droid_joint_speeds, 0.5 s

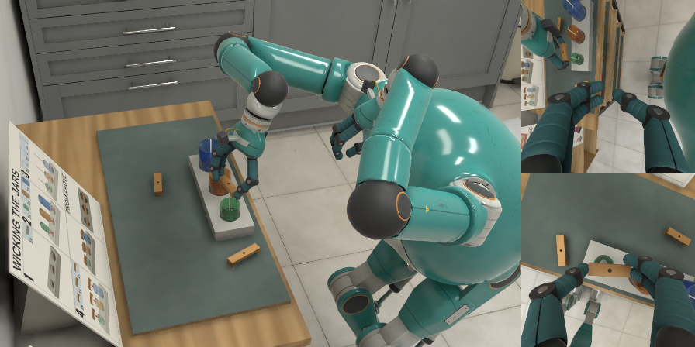R joints 123 59 -58 122 -93 99 -22, 481 -72 126, 38 7 -92, 35 -93 8, 52, tips 0 -36 145, 12 29 146, -12 38 147. L joints 146 54 -38 136 -61 99 -58, 266 30 249, 34 -31 -89, -93 1 -36, 12, tips 0 15 145, 12 -14 147, -12 -15 147. Torso joints 305. Camera 784 960 1040, -26 -73 -64, -95 31 4

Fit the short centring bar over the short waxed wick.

[0.18, -0.11, -0.23, 0.03, 0.02, 0.06, 0.63, 0.70, 0.000, -0.005, 0.000, 0.000, 0.002, 0.000, 0.000, 0.004, 0.002, 0.01, 0.00, 0.00, -0.01, 0.00, 0.00, 0.00, 0.91, 0.000, 0.000, 0.000, 0.000, 0.000, 0.000, 0.000, 0.000, 0.000, -0.003]
